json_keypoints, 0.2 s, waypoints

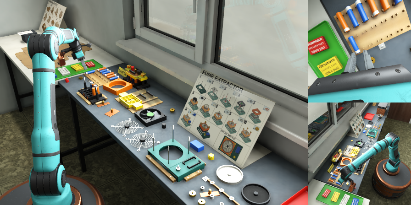R 364 789 67, 26 1 -96, 4 -100 0, 23. Base. Camera 180 -1197 894, 27 83 -49, 95 -32 -2
{"arm": {"points": [332.7, 787.1, 182.9, 363.5, 810.1, 67.2, 365.1, 767.4, 67.1]}, "base": [0.0, 0.0, 0.000]}

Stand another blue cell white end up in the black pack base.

{"arm": {"points": [326.7, 787.0, 168.6, 356.7, 817.1, 54.4, 368.0, 775.8, 54.4]}, "base": [-0.1, 0.2, 0.000]}
